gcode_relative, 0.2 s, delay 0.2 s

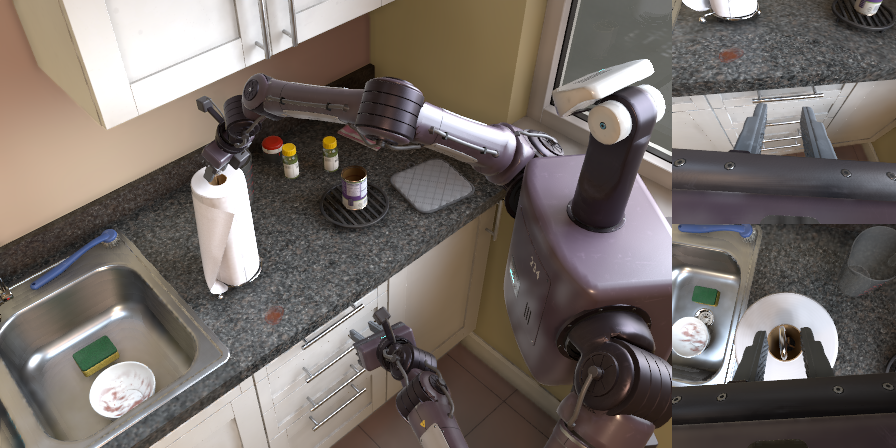R 670 -462 326, 41 -32 -86, -61 -79 0, 33. L 379 -167 109, 36 -79 -50, -91 -41 0, 34. Camera 445 674 1235, -2 -72 -69, -100 7 -4

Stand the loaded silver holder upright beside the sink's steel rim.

T1 G91 G1 X0.0 Y0.0 Z0.0 A0.0 B0.0 C0.0 S40.2
